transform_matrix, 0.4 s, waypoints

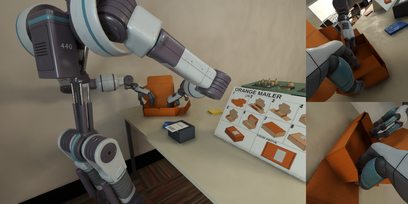R 714 -81 31, 46 13 -88, -27 96 0, 0, tips 19 47 152, 32 64 153, 6 64 153. L 613 118 83, 8 -12 -99, -35 93 -14, 48, tips 23 -24 153, 30 -92 155, 6 -92 154. Base. Camera -433 -581 481, 81 50 -29, 50 -86 -9
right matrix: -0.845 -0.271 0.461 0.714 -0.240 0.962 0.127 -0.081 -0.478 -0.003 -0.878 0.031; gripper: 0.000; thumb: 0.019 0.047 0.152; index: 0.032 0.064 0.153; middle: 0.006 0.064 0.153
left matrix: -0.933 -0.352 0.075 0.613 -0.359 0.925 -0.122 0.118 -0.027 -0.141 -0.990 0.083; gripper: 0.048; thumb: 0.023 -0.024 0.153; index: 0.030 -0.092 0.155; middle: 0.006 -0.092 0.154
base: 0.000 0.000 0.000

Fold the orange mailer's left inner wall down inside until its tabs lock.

right matrix: -0.853 -0.278 0.441 0.711 -0.249 0.961 0.124 -0.081 -0.458 -0.004 -0.889 0.010; thumb: 0.025 0.077 0.140; index: 0.029 0.048 0.146; middle: 0.007 0.054 0.149
left matrix: -0.937 -0.345 0.052 0.615 -0.348 0.933 -0.088 0.117 -0.018 -0.100 -0.995 0.057; gripper: 0.023; thumb: 0.023 -0.041 0.150; index: 0.030 -0.080 0.153; middle: 0.006 -0.086 0.153
